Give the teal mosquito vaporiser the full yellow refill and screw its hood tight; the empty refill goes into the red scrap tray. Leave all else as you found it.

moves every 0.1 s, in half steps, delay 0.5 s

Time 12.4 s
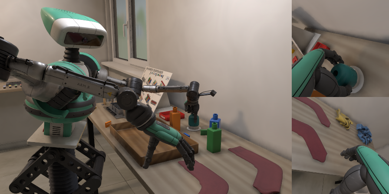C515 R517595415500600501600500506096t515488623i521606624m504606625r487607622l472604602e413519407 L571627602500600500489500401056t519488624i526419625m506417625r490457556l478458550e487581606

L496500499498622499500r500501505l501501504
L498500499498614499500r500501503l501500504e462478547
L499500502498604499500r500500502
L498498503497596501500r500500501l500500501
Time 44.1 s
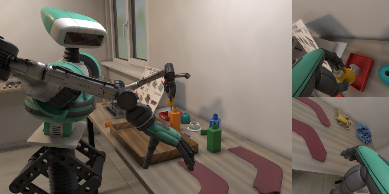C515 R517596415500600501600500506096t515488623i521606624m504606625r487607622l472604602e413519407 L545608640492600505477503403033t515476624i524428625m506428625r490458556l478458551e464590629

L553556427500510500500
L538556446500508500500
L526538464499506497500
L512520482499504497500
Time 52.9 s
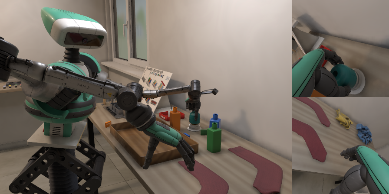C515 R517596415500600501600500506096t515488623i521606624m504606625r487607622l472604602e413519407 L572624601501600507489507401052t515488624i524422625m506420625r490457556l478458551e487588596

L501502510486500503500
L501504510484500502500
L500506507484500502500
L499506504487500501500
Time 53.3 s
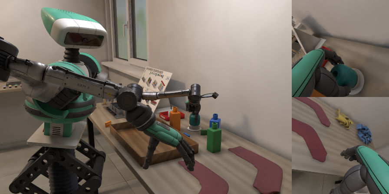C515 R517596415500600501600500506096t515488623i521606624m504606625r487607622l472604602e413519407 L572626600502599513489514401052t515488624i524422625m506420625r490457556l478458551e487589595

hold
hold
L500512500t502473495i498512498m500514497
L500520500500508500500t503467492i498516497m500517495
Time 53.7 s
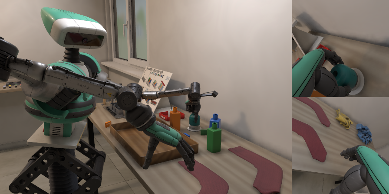C515 R517596415500600501600500506096t515488623i521606624m504606625r487607622l472604602e413519407 L572627602501600505489505401052t515488624i524422625m506420625r490457556l478458551e486588596

L498520499500548500500t503465492m500518496
L499520497501594503500e440544580
L498520496501620503500e426536600
L495520497501624503500e426520597
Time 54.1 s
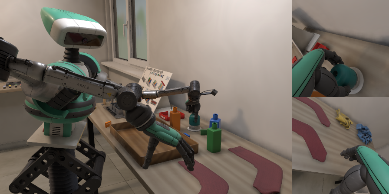C515 R517596415500600501600500506096t515488623i521606624m504606625r487607622l472604602e413519407 L572627602500600500489500401052t515488624i524422625m506420625r490457556l478458551e486588597

L495520497501626503500
L494520498501624503500
L494520498499620502500
L493522500499616502500
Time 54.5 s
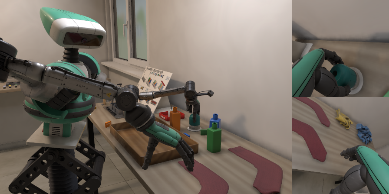C515 R516596414500600501600500506096t515488623i521606624m504606625r487607622l472604602e413519407 L573627602501600500459500409051t515487624i524423625m506420625r490457556l478458551e481593605

L494522501499612502500e504474519
L495522504498610503500
L495520504499606504500
L497520505501602503500
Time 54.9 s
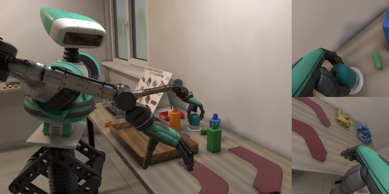C515 R516596415500600501600500506096t515488623i521606624m504606625r487607622l472604602e413519407 L572627601500600500404500473051t515487624i524423625m506420625r490457556l478458551e468594622

L497520505499594502500t502472494i498512498m500514497
L496510502499562502500t500489499i499505499m500505499
L497498501501528503500t499500500i500499500m500499500
L499496502t499501500
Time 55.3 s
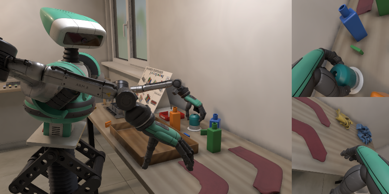C515 R516595415500600501600500506096t515488623i521606624m504606625r487607622l472604602e413519407 L571627601500600500413500549051t515487624i524423625m506420625r490457556l478458551e469588626

Lt500501500i500498500m500498500
Lt500502500i500498500m500498500
L500498500500496500500t500505500i500495500m500496500r500501501l500500501
L502498501500464500500t500506500i500492500m500492500r500502504l500502504
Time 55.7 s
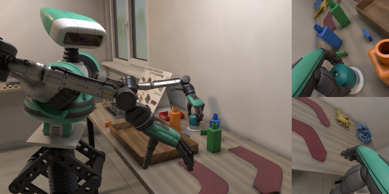C515 R516596414500600501600500506096t515488623i521606624m504606625r487607622l472604602e413519407 L571627602501600499457501590052t516488624i524422625m506420625r490457556l478458551e481581617

L502500501501426498500t500504500m500495500r500501503l500501503
L498502499501400498500i500497500r500501506l501502505e425556548
L499500494501390498500l500500503e439568512
L502498497498384499500l500500503e459566485
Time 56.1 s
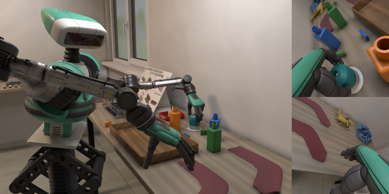C515 R517595415500600501600500506096t515488623i521606624m504606625r487607622l472604602e413519407 L570627602500600500460500592057t515490624i524419625m506417625r490457556l478458551e482580617

L504498498498382499500t500499500r500500502l500500502
L506498499501380498500r500500502
L504500498501378498500
L503500499501378498500r500500502l501500501
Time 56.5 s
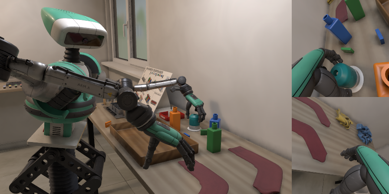C515 R517595415500600501600500506096t515488623i521606624m504606625r487607622l472604602e413519407 L571627602500600501425499566069t515495624i524412625m506411625r490459560l478460555e472587624

L503498499502376501500m501501500r500501501
L503500499502376501500
L503500499502376501500l500501501
L499500497502394501500t500496500i500505500m500504500e570444419
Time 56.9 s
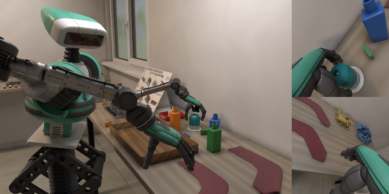C515 R517595415500600501600500506096t515488623i521606624m504606625r487607622l472604602e413519407 L571627602500600499401499490069t515495624i524412625m506411625r490459564l478460558e466597620

L498498496501438503500t500490500i500511500m500510500
Lt500488500i500513500m500512500
L497502501t500490500i500505500m500506500
Li499503500l501500499
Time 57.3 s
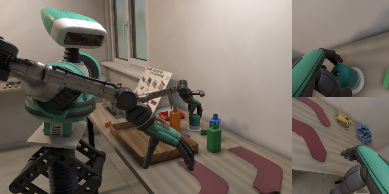C515 R517595415500600501600500506096t515488623i521606624m504606625r487607622l472604602e413519407 L572627602501600499444500417068t515495624i524412625m507411625r490460566l479460559e476598605

L499502497502500501500t501479497i498508499m499509498r500500497l501500497
Lt502468493i498515498m499515496
L500500500t502468492i498516497r500500497l501500497
L499502502t502467492i499519497m500519495r500500497l501500497
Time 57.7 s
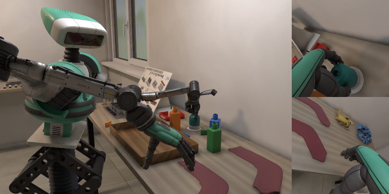C515 R517596415500600501600500506096t515488623i521606624m504606625r487607622l472604602e413519407 L572627602501600499489499401054t515488625i524420625m507418625r490460566l478461560e485591595

L499504502
L499508502500518500500r500500497l500500498
L500518500499562502500r500500497l500500498
L498522499499602502500
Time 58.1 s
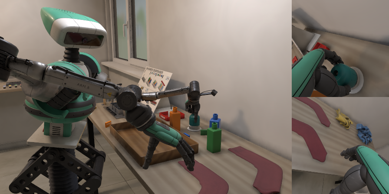C515 R517596415500600501600500506096t515488623i521606624m504606625r487607622l472604602e413519407 L572627602500600500489500401052t516486625i524420625m506418626r490460564l479461557e486590594

L496524499499622502500i498517497m499517496r500499498l500499498e423542598
L496524499501626503500
L496522499501626503500
L494522501501624503500r499499499l500499499
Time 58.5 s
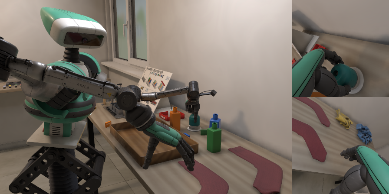C515 R517596415500600501600500506096t515488623i521606624m504606625r487607622l472604602e413519407 L572627602500600500480500402051t515486625i525422625m507419625r490460560l479461554e485591595

L494524501498622503500
L495524504498620503500
L497524505499616502500r500498499l500499499e515468517
L496522507499612502500
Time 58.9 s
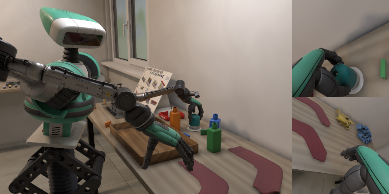C515 R516596415500600501600500506096t515488623i521606624m504606625r487607622l472604602e413519407 L572627601500600500414501449051t515487624i524422625m506420625r490460558l479460552e472598612

L497522508499604502500
L500524507499598502500
L498518506499580502500t501479496i499510498m500510498
L499506504501546503500t499496500i500502500m500502500
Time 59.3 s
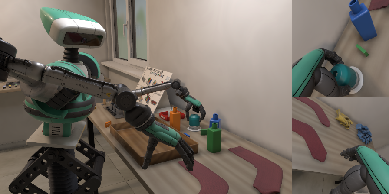C515 R516595415500600501600500506096t515488623i521606624m504606625r487607622l472604602e413519407 L571628601500600500405500531051t515487624i524422625m506420625r490459557l478459551e467595623

L499498504t499501500i500499500m500499500
Lt499501500i500499500m500499500
L498498503500500500500t499501500i500499500m500498500
Lt499502500i500498500m500498500
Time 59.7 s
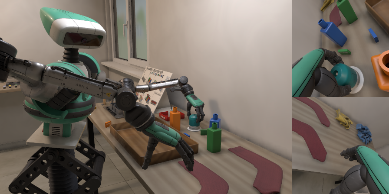C515 R516595414500600501600500506096t515488623i521606624m504606625r487607622l472604602e413519407 L571628602501600500448501586051t517487624i524422625m506420625r490457556l478458551e477586619

Lt499507500i499493500m500493500r500502502l500501502
Li499492500m500492500r500501504l501502505
Li499495500m500495500r500503505l500501504
L500500500500498500500t500501500m500501500r500501506
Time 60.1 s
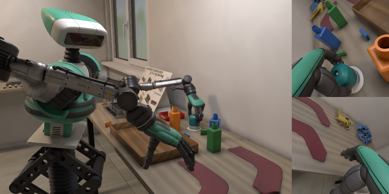C515 R517596415500600501600500506096t515488623i521606624m504606625r487607622l472604602e413519407 L571627602500600500460500591056t516489624i525419625m506417625r490457556l478458551e482581615

L500500500500470500500m500502500l501502503
L501500498500434500500r500499503l501502503
L499500497501410498500r500500502l501501503
L499500497501398498500r500500502
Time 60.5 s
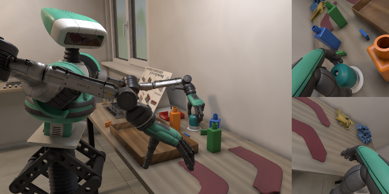C515 R517595415500600501600500506096t515488623i521606624m504606625r487607622l472604602e413519407 L571627602500600500460500592069t515495624i524412625m506410625r490459559l478460554e482581615

L501500496499392497500e451538520
L502498494498388499500l500499501
L503498495498384499500
L504498498501380498500
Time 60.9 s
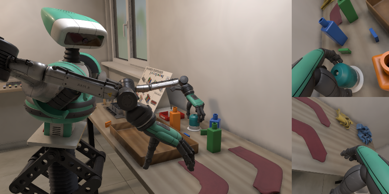C515 R517596415500600501600500506096t515488623i521606624m504606625r487607622l472604602e413519407 L571627602499600500434499576069t515495624i524412625m506411625r490460564l479462557e477586620

L504500498501376498500
L504498501500376500500
L504498501500376500500
L503500499502376501500
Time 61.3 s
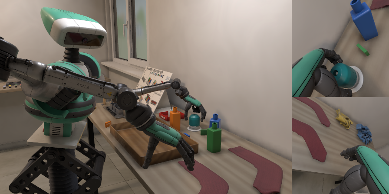C515 R517595415500600501600500506096t515488623i521606624m504606625r487607622l472604602e413519407 L571627602499600500400500509069t515495624i524412625m506411625r490460566l479461559e466594624

L501500498503380502500t500498500i500502500m500502500
L498500499502418504500t500492500i500508500m500508500
Lt500488500i500512500m500512500
L497504501t500489500i500511500m500511500
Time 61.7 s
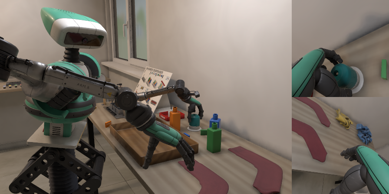C515 R517595415500600501600500506096t515488623i521606624m504606625r487607622l472604602e413519407 L572627602501600499428500430069t515495624i524412625m506411625r490460566l479461559e472597614

L498506499500504500500t500497500i500501500m500501500
L498512496500544500500t500484498i499505499m500506498r500500498l500500498e471526541
L498520496499590502500t501471494i499511498m500512496r500500497e441544578
L497520498501618503500t502469493i499515498m500515496r500500497l501500497e426542597
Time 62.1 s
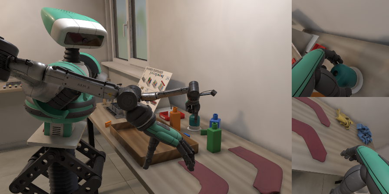C515 R517596415500600501600500506096t515488623i521606624m504606625r487607622l472604602e413519407 L572628602500600500488500401059t515491625i524417625m506416625r490460566l479461559e485591596

L496518499501624503500t503467492i499517497m500518496r500500497
L496518499499626504500r500500497l501499498
L494518501499626504500r500500497l500500498
L494518501499622502500r500500497l500500498
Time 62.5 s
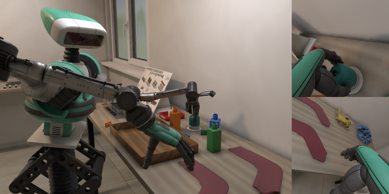C515 R517596415500600501600500506096t515488623i521606624m504606625r487607622l472604602e413519407 L572628602501600500470501405053t515487624i524420625m506418625r490460565l479461558e484592598

L494518501499616502500
L495518504498612503500i498516498r500499497l500499498e504470522
L497518505498610503500e527466503
L498518506499606502500
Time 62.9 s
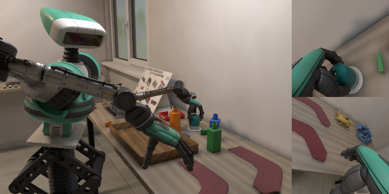C515 R516595415500600501600500506096t515488623i521606624m504606625r487607622l472604602e413519407 L572629601500600500408500461051t515486624i524421625m506419624r490460561l479460555e470597616

L498518506499600502500r499499499l500499499
L499518504499594502500t501469493i498515498m499515497
L499508504499568502500t500486498i499507499m500507499r500500499
L499496502t499500500i500499500m501500500r501501500l500501501
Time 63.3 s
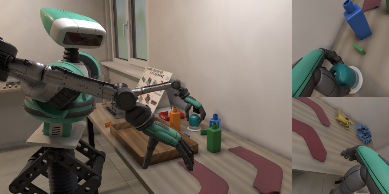C515 R516595415500600501600500506096t515488623i521606624m504606625r487607622l472604602e413519407 L571629601500600500408500539051t515486624i524421625m506419624r490459558l479460553e467593625

L501494503t499501500m500499500
L499494502502502501500t499501500i500498500m500498500
L499494502500502500500t500501500i500498500m500498500
L498496499500500500500t500503500i500496500m500497500
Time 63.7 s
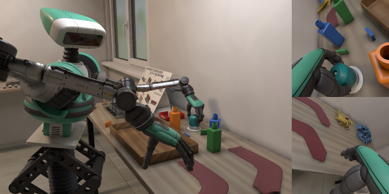C515 R516595414500600501600500506096t515488623i521606624m504606625r487607622l472604602e413519407 L571629602501600500453501588051t517487624i524421625m506420624r490458557l478459552e478584619

L500500500500474500500t499508499i500493500m500493500r500501502l500500502
L503502499502438501500t499506500r499499505
L500500500500412500500t499503500m500497501r499500505l501501505
L499498494499398497500r500501504
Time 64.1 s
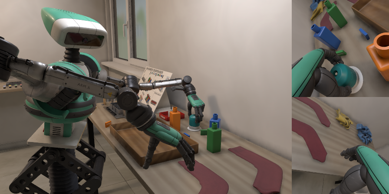C515 R517595415500600501600500506096t515488623i521606624m504606625r487607622l472604602e413519407 L571628602500600500460500592056t516489624i524419625m506417625r491459557l478460553e482581616

L499498494499392497500m500501500r500501503l501501504e446544520
L502498494499390497500i499500500m500501500r500500502l500500502
L505498496498388499500r500500502
L504500498500384500500r500500502l500500501
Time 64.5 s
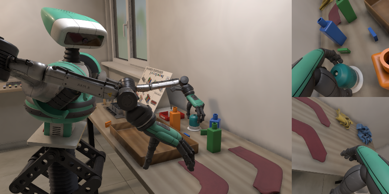C515 R517596415500600501600500506096t515488623i521606624m504606625r487607622l472604602e413519407 L571628602499600501436499577069t516496624i524412625m507411625r490459560l478460554e477585620

L504500498500382500500
L503498499501382498500
L503498499502382501500
L503500499502382501500
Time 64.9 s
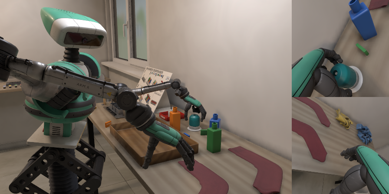C515 R517595415500600501600500506096t515488623i521606624m504606625r487607622l472604602e413519407 L571628602500600500401500512069t515495624i524412625m507411625r490460564l479461559e466593625

L503500499502388501500t500497500i500504500m500503500
L498500499502428501500t500491500i500509500m500508500
L497500498501470503500t500487500i500513500m500512500
Lt500494500i500502500m500504500
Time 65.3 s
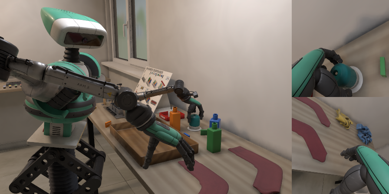C515 R517595415500600501600500506096t515488623i521606624m504606625r487607622l472604602e413519407 L572628602501600499424500435069t515495624i523412625m507412625r490460566l479461560e471597615

Lt500495500i500501500r500499499l500500499
Lt501483498i499506500m499507498r500500498l500500497
Lt502471494i499514498m499514496r500500497l501500497
L500500500t502471494i499515498m499515496r500500497
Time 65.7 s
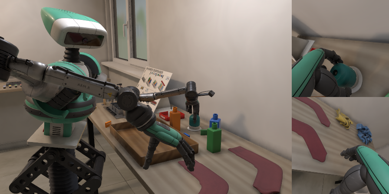C515 R517596415500600501600500506096t515488623i521606624m504606625r487607622l472604602e413519407 L572628602501600500476500403058t515490624i523418625m507416625r490460566l479461560e483593599

Lt502468492i499519497m500519495r500500497l501499497
Lr500500497
Lr500500497l500500498
Lt501467492r500500497l500500498
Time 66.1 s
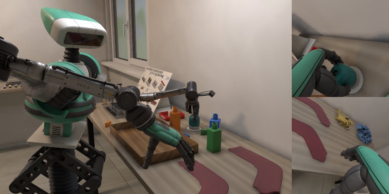C515 R517596415500600501600500506096t515488623i521606624m504606625r487607622l472604602e413519407 L572628602500600500477500403052t516486624i523419625m506418625r490460564l478461558e483593598

hold
hold
L500506500500502500500m499518496r500499498l500499498
L500512500500510500500
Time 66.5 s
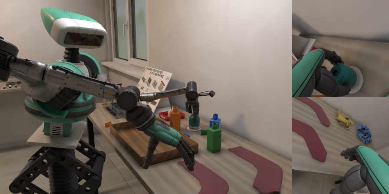C515 R517596415500600501600500506096t515488623i521606624m504606625r487607622l472604602e413519407 L572628602500600500477500403051t516486624i524421625m506419625r490460561l479460555e483592598

L500518500500544500500
L500522500502582501500r499499499l500499499
L499526502501602503500
L499528502501606503500
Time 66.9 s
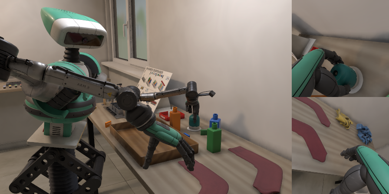C515 R517596415500600501600500506096t515488623i521606624m504606625r487607622l472604602e413519407 L572628602500600499477499403051t515486625i524421625m507419625r490460558l479460553e483592598

L499530502501606503500t504467492i498516497m500517496r500498499
L501532503501602503500
L499532504499582502500
L499532504499562502500
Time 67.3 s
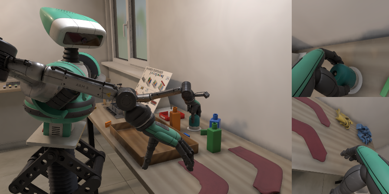C515 R516595414500600501600500506096t515488623i521606624m504606625r487607622l472604602e413519407 L572628602501600500442501418051t514486624i524422625m506419625r490459556l478459551e478596604

L499532504499548502500
L502534504501546503500
L502534504501546503500
L502536504501546503500
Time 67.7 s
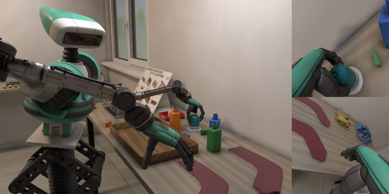C515 R516595414500600501600500506096t515488623i521606624m504606625r487607622l472604602e413519407 L572629601501600500403501476051t514488624i523424625m506422624r490457556l478458551e468598618

L501534506501544503500
L502532504501544503500
L501532503501546503500
L501532503501544503500
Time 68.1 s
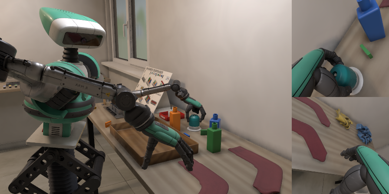C515 R516595414500600501600500506096t515488623i521606624m504606625r487607622l472604602e413519407 L572629601501600500401501511051t518489624i523424625m506423624r490457556l478458551e466596622

L502534504499534502500
L502534504499524502500
L504504501500498500500t494463492
hold
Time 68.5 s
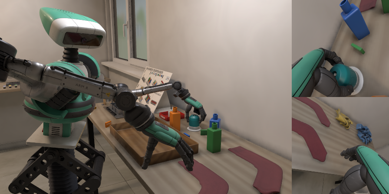C515 R516595414500600501600500506096t515488623i521606624m504606625r487607622l472604602e413519407 L572630602501600500408501540050t522490624i523424625m505424623r490457556l478458551e468594623

L505502503500494500500
Lt499464491m500514496
hold
Lt501471494i499512498m500512497
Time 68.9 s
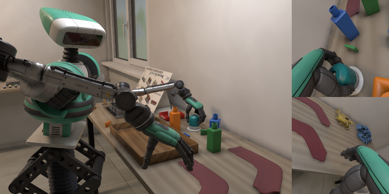C515 R516595414500600501600500506096t515488623i521606624m504606625r487607622l472604602e413519407 L572631602501600499418501557050t525489624i523424625m505425623r490457556l478458551e471592621

L499500502t500489499i500505499m501505499
L497496505t500501500i500499500m501500500
Lt500502500m500499500
Lt500502500i499499500m500499500
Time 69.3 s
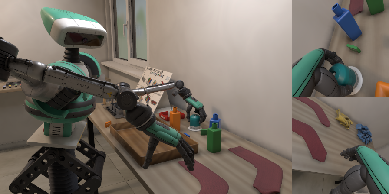C515 R517595415500600501600500506096t515488623i521606624m504606625r487607622l472604602e413519407 L572630602501600500415501553050t520488624i523424625m505423624r490457556l478458551e470592622

Lt500502500i500498500m500498500
L498496499t499504500i500495500m500495500r500501501l500500501
L498486499t497507499i500489500m500490500r500502504l500501504
L500470500t496500500i500496500m500496501r500503505l501503504
L496444499t496503500i500494500m501494501r500501506l500501504
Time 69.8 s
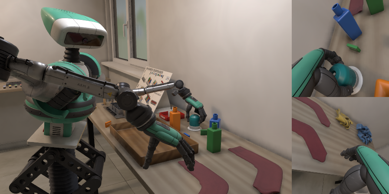C515 R517596415500600501600500506096t515488623i521606624m504606625r487607622l472604602e413519407 L572630602501600500415501553055t520491624i524422625m506421624r490457556l478458551e470592622

L488424497t498505500i500493500m501493500l500500502
L470414495t499506500r500500502l500500502
L451416491m500496500r500500502
L436426491t499501500r500500502l500500502
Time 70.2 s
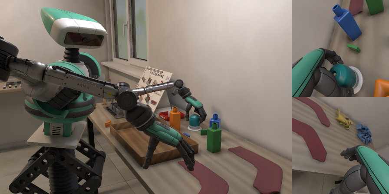C515 R517595415500600501600500506096t515488623i521606624m504606625r487607622l472604602e413519407 L572629602500600500415500553065t519495624i524416625m506415624r490458557l478459552e470592623

L435434490r500500502l501500502
L448450492r500500502
L464464493l501500501
L481484497l500500501
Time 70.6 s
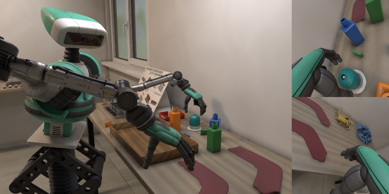C515 R517596415500600501600500506096t515488623i521606624m504606625r487607622l472604602e413519407 L569615602501600500415501553078t516500624i524407625m506407625r490459563l478460556e469588626

L494494498
hold
hold
hold
